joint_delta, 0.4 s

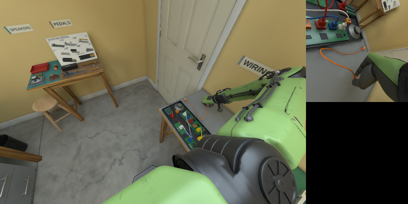R joints -63 98 77 2 63, 329 -648 59, -9 -49 -87, 90 33 -28, 3, tips 15 34 124, 15 60 126, 7 45 63, -10 44 55. Torso joints 762. Base. Head -29 52. Camera 117 -37 709, 55 -30 -78, -48 -88 0

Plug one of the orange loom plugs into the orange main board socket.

R501511388802596497t502513496i502486495m500500500r500500500 T501 B500500500
